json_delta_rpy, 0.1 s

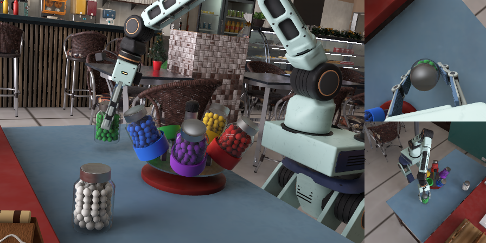R 525 -310 94, 23 -9 -97, -39 -92 -1, 75. Base. Camera 941 788 383, -51 -83 -23, -86 50 11

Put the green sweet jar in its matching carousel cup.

{"arm": {"position": {"x": -8.6, "y": 8.4, "z": 15.0}, "rotation": {"roll": 2.4, "pitch": 0.6, "yaw": -1.8}, "grip": 0.47}}
